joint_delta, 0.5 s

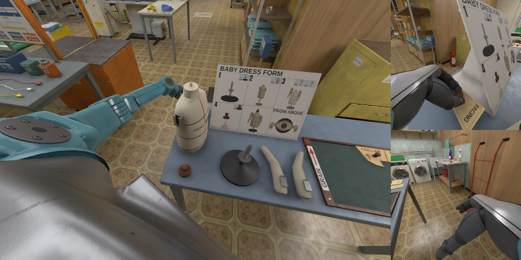R joints -23 0 -18 144 120 97 -58, 294 -311 89, 64 -18 -75, -33 -94 -6, 96, tips 15 -12 123, 21 106 124, 4 106 125. L joints 47 46 -38 53 107 -49 -13, 599 360 57, 2 -66 -75, -100 -3 0, 10, tips 15 -33 125, 21 -60 126, 4 -56 125. Torso joints 314. Base. Head 38 50. Camera 127 47 564, 50 39 -77, 61 -79 0

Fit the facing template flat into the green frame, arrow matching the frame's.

L500522502530497494525490t501495498i500504499m500501499 B500500500
